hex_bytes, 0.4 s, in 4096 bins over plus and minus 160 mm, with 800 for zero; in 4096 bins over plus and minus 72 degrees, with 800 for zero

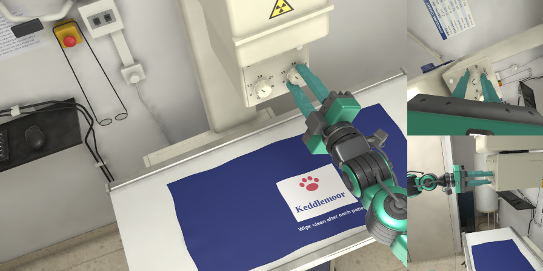R 67 753 719, -33 1 94, -48 86 -17, 36. Camera 2234, -14 78 61, 98 18 0

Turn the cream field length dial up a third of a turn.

8038048007FD7FEABFFFD
